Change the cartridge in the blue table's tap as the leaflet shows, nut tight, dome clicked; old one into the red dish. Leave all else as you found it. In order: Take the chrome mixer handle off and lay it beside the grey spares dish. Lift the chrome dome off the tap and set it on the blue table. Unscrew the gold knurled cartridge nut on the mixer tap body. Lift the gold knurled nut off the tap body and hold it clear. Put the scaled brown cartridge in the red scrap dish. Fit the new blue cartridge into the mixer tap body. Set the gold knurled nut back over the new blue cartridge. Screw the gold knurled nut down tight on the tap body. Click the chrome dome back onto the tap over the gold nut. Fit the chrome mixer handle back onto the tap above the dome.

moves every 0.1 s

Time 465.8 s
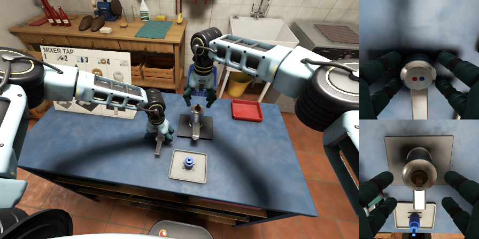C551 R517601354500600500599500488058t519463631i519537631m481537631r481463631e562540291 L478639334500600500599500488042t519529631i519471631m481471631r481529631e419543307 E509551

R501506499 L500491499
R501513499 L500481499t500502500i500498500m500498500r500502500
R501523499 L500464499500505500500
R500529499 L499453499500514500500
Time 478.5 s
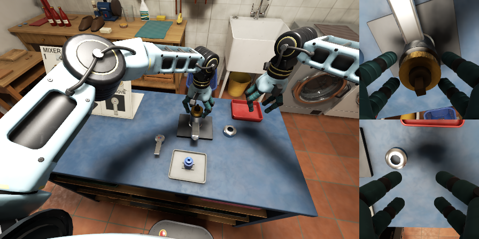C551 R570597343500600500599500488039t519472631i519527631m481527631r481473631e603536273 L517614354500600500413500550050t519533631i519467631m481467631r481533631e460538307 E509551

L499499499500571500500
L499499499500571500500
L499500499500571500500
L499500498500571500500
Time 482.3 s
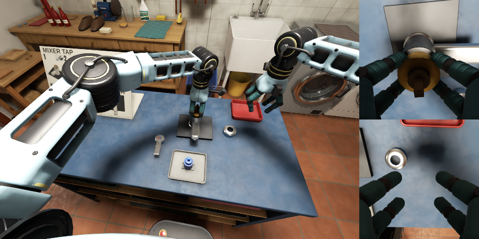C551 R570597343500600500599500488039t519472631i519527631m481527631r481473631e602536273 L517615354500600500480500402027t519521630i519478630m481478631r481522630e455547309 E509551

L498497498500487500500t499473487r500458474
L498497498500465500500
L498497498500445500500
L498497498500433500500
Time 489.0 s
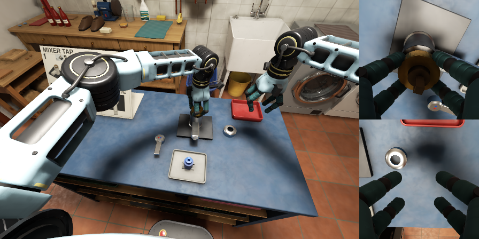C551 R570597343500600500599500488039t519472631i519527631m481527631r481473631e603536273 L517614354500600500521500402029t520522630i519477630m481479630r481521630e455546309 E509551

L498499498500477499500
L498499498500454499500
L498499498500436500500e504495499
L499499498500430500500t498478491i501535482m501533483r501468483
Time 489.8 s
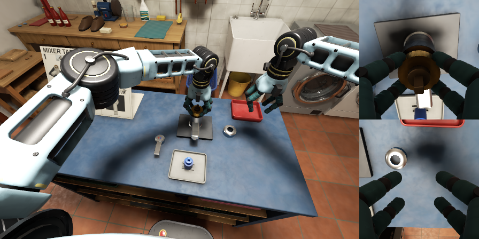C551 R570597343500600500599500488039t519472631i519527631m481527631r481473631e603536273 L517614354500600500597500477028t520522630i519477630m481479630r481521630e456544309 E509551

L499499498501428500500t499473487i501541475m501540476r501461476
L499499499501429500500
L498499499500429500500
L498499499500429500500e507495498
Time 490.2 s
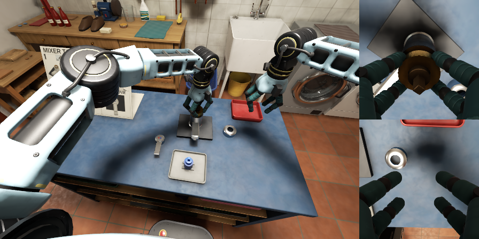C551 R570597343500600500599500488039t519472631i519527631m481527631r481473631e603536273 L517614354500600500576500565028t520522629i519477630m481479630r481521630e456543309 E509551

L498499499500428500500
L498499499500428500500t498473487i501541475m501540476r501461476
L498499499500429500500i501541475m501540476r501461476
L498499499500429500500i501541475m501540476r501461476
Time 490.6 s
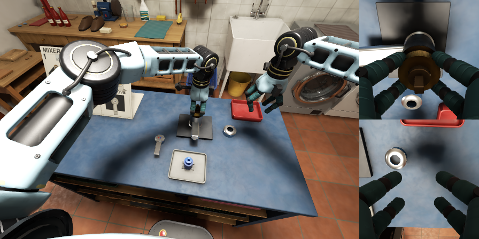C551 R570597343500600500599500488039t519472631i519527631m481527631r481473631e602536273 L517614354500600500503500600028t520521629i519478630m481479630r481521630e457541308 E509551

L498499499500429501500i501541475m501540476r501461476
L498499499500429501500i501541475m501540476r501461476
L498499499500429500500i502541475m502540476r502461476
L498499499500429500500i502541475m502540476r502461476
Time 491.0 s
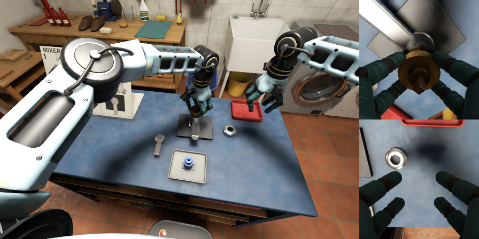C551 R570597343500600500599500488039t519472631i519527631m481527631r481473631e602536273 L517614354500600500428500569028t520521629i519478630m481479630r481521630e459539308 E509551

L498499499500429500500i502541475m502540476r502461476
L497499498500432500500t499479492i501533484m501532484r501469484
L498499498500451500500t499493498i501512496m501512496r501488496
L498499498500473500500t500501500i500499500m500499500r500501500
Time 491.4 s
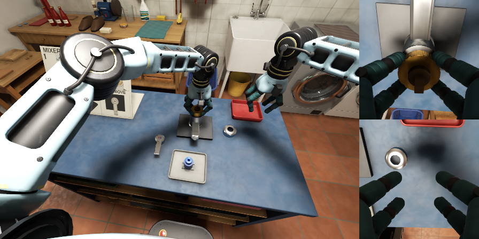C551 R570597343500600500599500488039t519472631i519527631m481527631r481473631e602536273 L517614354500600500400500500029t520522630i519477630m481479630r481521630e459537307 E509551

Lt500503500i500497500m500497500r500503500
Lt500504500i500496500m500496500r500505500
Lt499509500i500492500m500491500r500510500
L498500498500504500500t499509501i500491501m500490500r500511501
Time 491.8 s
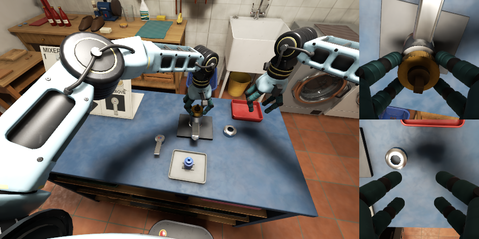C551 R570597343500600500599500488039t519472631i519527631m481527631r481473631e603536273 L517614354500600500400500491037t520526630i519473630m481474630r481525630e460537307 E509551

L498500498500522500500t499505501i500494501r500507501
L498500498500542500500i500498501m500497501r500502501
L498499498500558500500
L498499498500564500500i500501500e500504501
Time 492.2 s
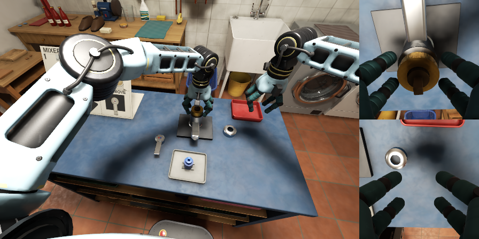C551 R571597343500600500599500488039t519472631i519527631m481527631r481473631e603536273 L517614354500600500404500529050t519533631i519466631m481466631r481533631e459538307 E509551

L498499499500566500500m500501500
L499499499500566500500
L499499499500566500500
L499500499500566500500
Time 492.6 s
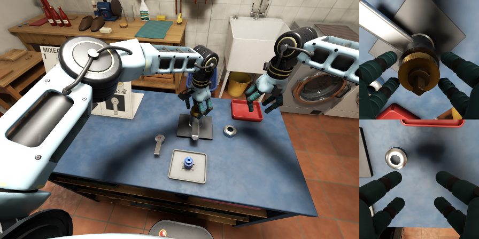C551 R570597343500600500599500488039t519472631i519527631m481527631r481473631e603536273 L517614354500600500452500588049t519533631i519467631m481467631r481533631e458539308 E509551

L498500499500566500500
L498499499500566500500
L499499498500566500500
L499499498500567499500
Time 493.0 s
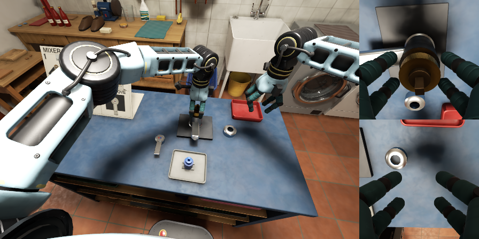C551 R571597343500600500599500488039t519472631i519527631m481527631r481473631e603536273 L517614354500600500527501596049t519533631i519467631m481467631r481533631e457542308 E509551

L499500498500567499500
L499500499500566499500
L499500499501566500500
L498499499501566500500
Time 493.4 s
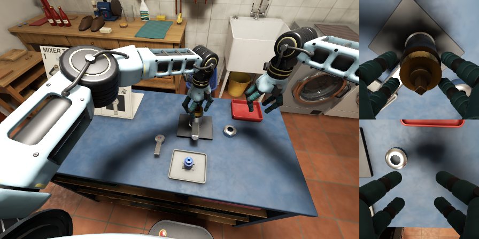C551 R571597343500600500599500488039t519472631i519527631m481527631r481473631e603536273 L517614354500600499582500558049t519533631i519467631m481467631r481533631e456544309 E509551

L499499499500566500500
L499499499500566500500
L499500498500566500500
L499500499500566499500e502501500
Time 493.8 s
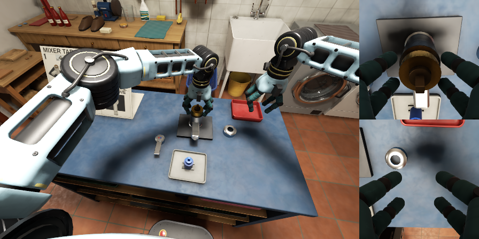C551 R571597343500600500599500488039t519472631i519527631m481527631r481473631e603536273 L517614354500600500597500475049t519533631i519467631m481467631r481533631e456545309 E509551

L498499499500566499500
L499499499500566500500
L498499499500566500500
L499500498500566500500
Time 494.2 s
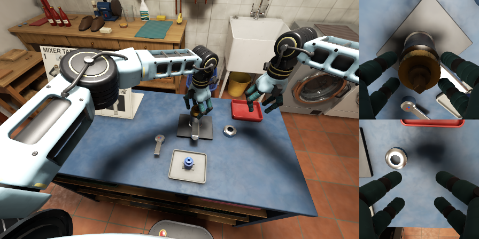C551 R571597343500600500599500488039t519472631i519527631m481527631r481473631e603536273 L517614354500600500552500414049t519533631i519467631m481467631r481533631e455545309 E509551

L499499499500566500500
L498500499500567500500
L498499499500566500500
L498500499500563500500t500494500i500506500m500506500r500494500
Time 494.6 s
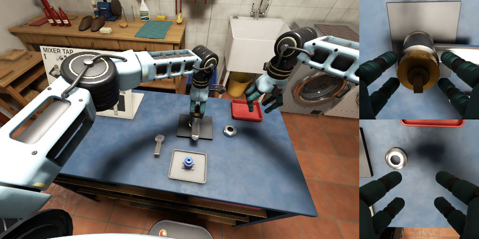C551 R570597343500600500599500488039t519472631i519527631m481527631r481473631e603536273 L517614354500600500477500403049t519533631i519467631m481467631r481533631e455547309 E509551

L499499498500545500500t500488500i500512500m500512500r500488500
L499499498500525500500t500488500i500512500m500512500r500488500
Lt500498500i500505499m500505499r500495499
Lt500490497i500520493m500518494r500483494
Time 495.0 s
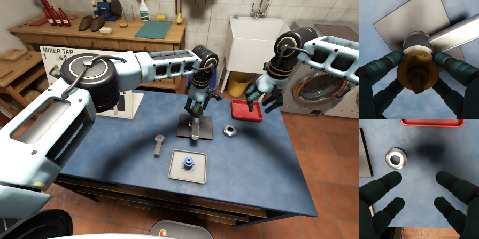C551 R570597343500600500599500488039t519472631i519527631m481527631r481473631e603536273 L517614354500600500441500420034t519524631i519473632m481475632r481523631e454547309 E509551

Lt499480491i500534484m500532485r500470485
Lt499477489i500538480m500536481r500466482
Lt499475488i500541477m500538478r500464479
Lt499479491i500536482m500534483r500468484
Lt499477489i500540478m500537479r500465480
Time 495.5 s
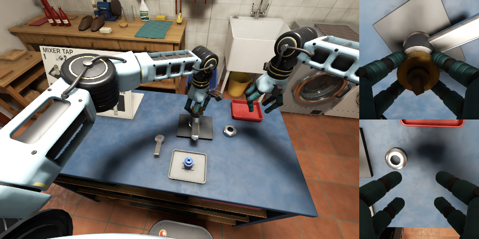C551 R570597343500600500599500488039t519472631i519527631m481527631r481473631e603536273 L517614354500600500440500420029t519521629i519476630m481478630r481520630e454547309 E509551

Lt499474487i500543474m500541475r500461476
L499498498500487500500
L499498498500465500500
L499498498500445500500
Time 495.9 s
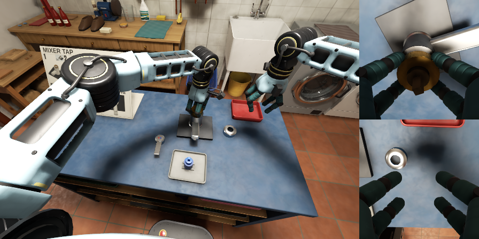C551 R570597343500600500599500488039t519472631i519527631m481527631r481473631e603536273 L517614354500600500452500412028t519521629i519476630m481478630r481520630e455547309 E509551

L499498498500433500500t499477490i500540478m500537479r500465480
L499498499500429499500t499475488i500543474m500541475r500462477
L500498499500429499500
L500498499500429499500e506495499
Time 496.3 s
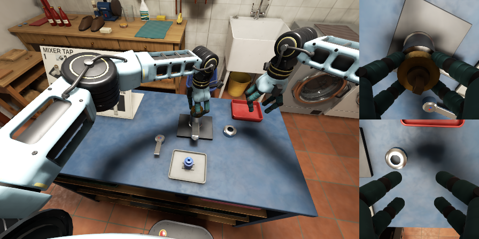C551 R571597343500600500599500488039t519472631i519527631m481527631r481473631e603536273 L517614354500600500538500408028t520521629i519476630m481478630r481520630e455547309 E509551

L500498499500429500500m500540475r500461476
L499498500500428500500
L499497500500428500500
L499497500500428500500
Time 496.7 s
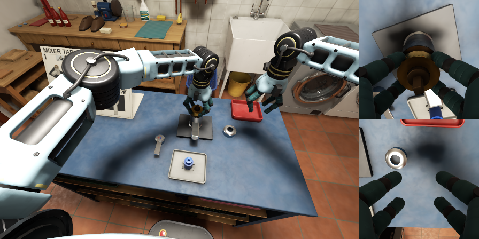C551 R570597343500600500599500488039t519472631i519527631m481527631r481473631e603536273 L517614354500600500594500467028t520521629i519477630m481479630r481520630e456545309 E509551

L499497500501429500500
L499497501501429500500
L498497501501429500500
L498497501501429500500
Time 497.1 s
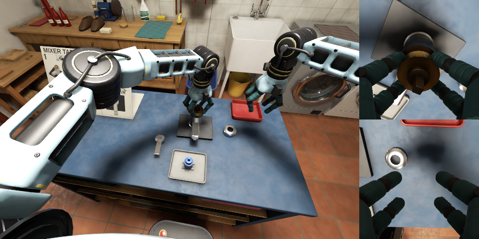C551 R570597343500600500599500488039t519472631i519527631m481527631r481473631e603536273 L518614354500600500593500538028t520521629i519477630m481478630r481520630e457544309 E509551

L497497501501428500500
L497497501501428500500
L497497500501428500500e505493498
L497497500500429500500
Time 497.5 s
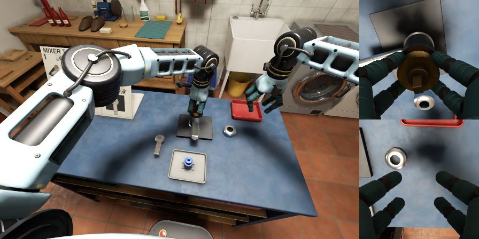C551 R570597343500600500599500488039t519472631i519527631m481527631r481473631e602536273 L517614354500600500524500597028t520521629i519476630m481478630r481520630e457543309 E509551

L496497500500429500500
L496497500500429500500
L496497499501429500500
L496498498501429500500
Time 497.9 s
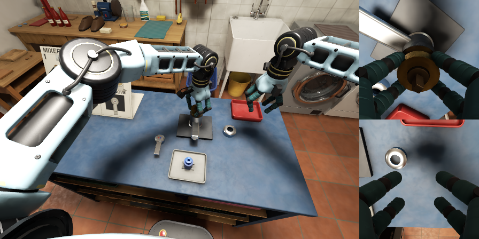C551 R570597343500600500599500488039t519472631i519527631m481527631r481473631e602536274 L517613354500600500445500583028t520521629i519476630m481478630r481520630e458540308 E509551

L497499498500429500500
L497499498500428500500
L498500498500428500500
L498499498500441500500
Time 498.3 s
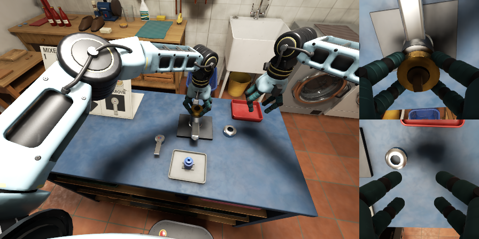C551 R570597343500600500599500488039t519472631i519527631m481527631r481473631e602536273 L517613354500600500401500515028t520521629i519476630m481479630r481520630e458538307 E509551

L498497498499463500500
L498496499
hold
Lt498480492i501537481m501534482r501468483
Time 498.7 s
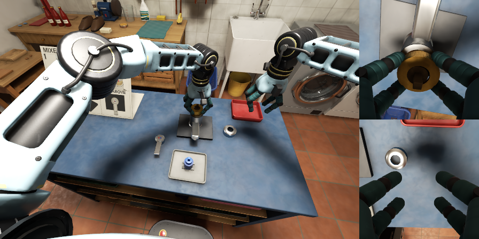C551 R570597343500600500599500488039t519472631i519527631m481527631r481473631e603536273 L517612354500600499400500492028t520521629i519476630m481478630r481520630e459537307 E509551

Lt498484494i501532485m501529486r501473487
L499499498i501532485m501529486r501473487
Li501532485m501529486r501473487
R498499499 L499498498
R492499499 L498491499i501532485m501529486r501472487
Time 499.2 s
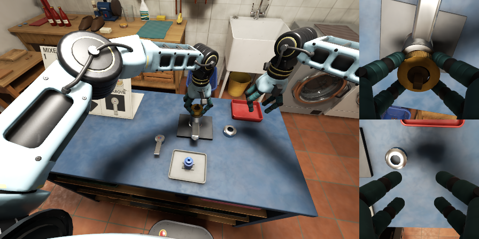C551 R570597343500600500599500488039t519472631i519527631m481527631r481473631e603536273 L517612354500600499400500493029t519522629i519476630m481478630r481521630e459537307 E509551

R484498500 L498482499
R469497502 L498469499i501532485m501529486r501472487
R455496504e474495519 L495460499t499481493i501534484m501531485r501470486e498480495
R444496506 L479462500t499478491i501538480m501535481r501466482
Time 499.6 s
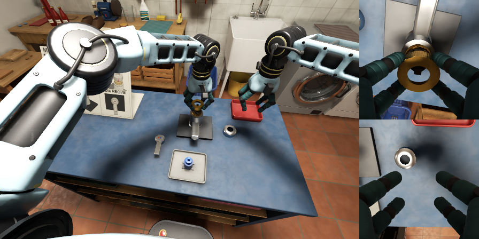C551 R562596344500600500599500488039t519472631i519527631m481527631r481473631e598536277 L516604354500600500400500493029t519522629i519476630m481478630r481521630e458533306 E509551

R439495506 L460470502t499475489i501541476m501539477r501463479
R437495506 L443483504t499474488i501543474m501540475r501461477
R436496506 L435492505500499500500i501543474m501540475r501461476
R436496506 L432498505i501542474m501540476r501461477
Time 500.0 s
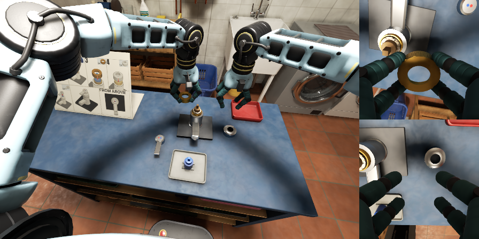C551 R542595347500600500599500488039t519472631i519527631m481527631r481473631e586534284 L501596356500600500400501493028t520521629i519477630m481479630r481521630e445525306 E509551

R438497505 L432500505i501542474m501539476r501461477
R441501505 L433501505i501542474m501539476r501461477
R448507504 L437500505i501542474m501539476r501461476e453507494
R464513502 L449500503499499501500i501542474m501539476r501461477
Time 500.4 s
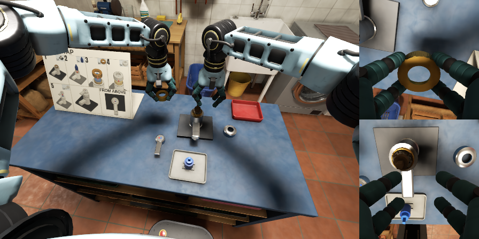C551 R522595349500600499599499488039t519472631i519527631m481527631r481473631e571536290 L479597358501600500400501492028t520521629i519477630m481479630r481521630e427523303 E509551

R480516501 L463500502i501542474m501539476r501461477
R494512500 L480500500i501542474m501539476r501461477
Li501542474m501539476r501461477
R502502498 Li501542474m501539476r501461477
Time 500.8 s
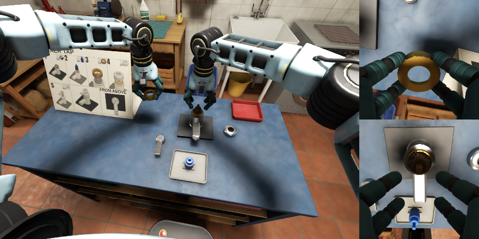C551 R517600349500600500599500488039t519472631i519527631m481527631r481473631e567538291 L470597358500600500400500491028t520521629i519477630m481479630r481521630e421524302 E509551

Li501542474m501539476r501461477
Li501542474m501539476r501461477
Li501542474m501539476r501461477
Li501542474m501539476r501461477
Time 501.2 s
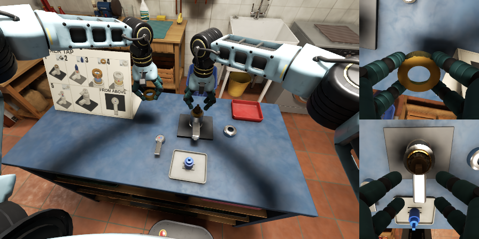C551 R517600349500600500599500488039t519472631i519527631m481527631r481473631e567538291 L470597359500600499400500491028t520521629i519477630m481479630r481521630e421524302 E509551

Li501542474m502539476r502461477
R502499498 L503500499i502542474m502539476r502461477
Li502542474m502539476r502461477
Lt498474488i502542474m502539476r502461477
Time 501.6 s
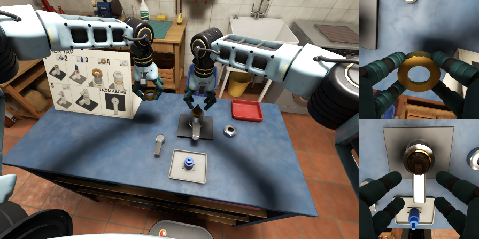C551 R517600349500600500599500488039t519472631i519527631m481527631r481473631e567538291 L470597359500600499400500491028t520521629i519477630m481479630r481521630e421525302 E509551

Li502542474m502539476r502461477
Li502542474m502539476r502461477
Li502542474m502539476r502461477
Li502542474m502539476r502461477
R501501499 Li502542474m502539476r502461477
R501506498 Li502542474m502539476r502461477
R501513498 Li502542474m502539476r502461477
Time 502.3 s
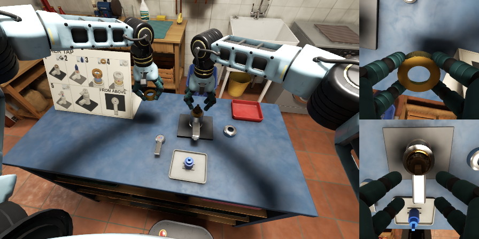C551 R517601349500600500599500488039t519472631i519527631m481527631r481473631e567539291 L470597359500600499400500491028t519521629i519477630m481479630r481521630e421525302 E509551

R501521498 Li502542474m502539476r502461477
R501525499 Li502542474m502539476r502461477
R501524498 Li502542474m502539476r502461477
R501518498t500510500i500491500m500490500r500509500 Li502542474m502539476r502461477
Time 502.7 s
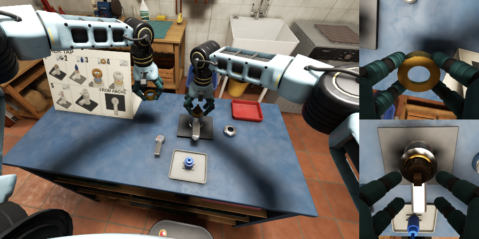C551 R517609349500600500599500488038t519473631i519527631m481527631r481473631e567542291 L470597359500600499400500491028t519521629i519477630m481479630r481521630e421525302 E509551

R501511498t500512500i500489500m500488500r500511500 Li502542474m502539476r502461477
R501505499t500513500i500488500m500488500r500511500 Li502542474m502539476r502461477
Rt500503499i500496499m500496499r500504499 Li502542474m502539476r502461477
Rt500512494i500482492m500483492r500516493 Li502542474m502539476r502461477
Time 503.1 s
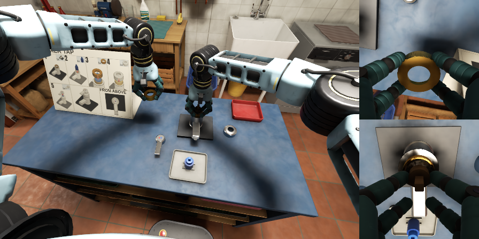C551 R517611349500600500599500488021t518482632i519519631m481515631r481484630e567544292 L470597359500600500400500491028t519521629i519477630m481479630r481521630e421525302 E509551

Rt500523487i500466480m500469481r500530482 Li502542474m502539476r502461477
Rt500530483i500459472m500464473r500536474 Li502542474m502539476r502461477
Rt500529484m500473480r500527480 L501499498i502542474m502539476r502461477
Rt500530484i500458471m500472480r500528480 Li502542474m502539476r502461477
Rt500526487i500462477m500477485r500524485 Li502542474m502539476r502461477
Rt500521491i500469484m500484491r500517491 Li502542474m502539476r502461477
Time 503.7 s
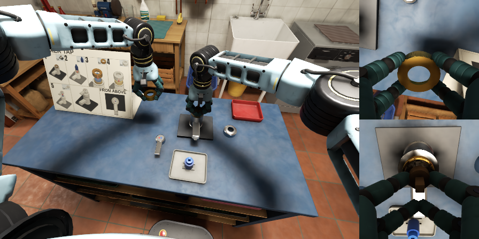C551 R517611349500600500599500489018t519483630i519517630m481504626r481494626e567544291 L470597359500600499400500491028t519521629i519477630m481479630r481521630e421525302 E509551

Rt500515495i500477490m500491496r500509496 Li502542474m502539476r502461477
R501499498t500514495i500478491m500492496r500508496 Li502542474m502539476r502461477
R501493498 Li502542474m502539476r502461477
R501485498 Li502542474m502539476r502461477
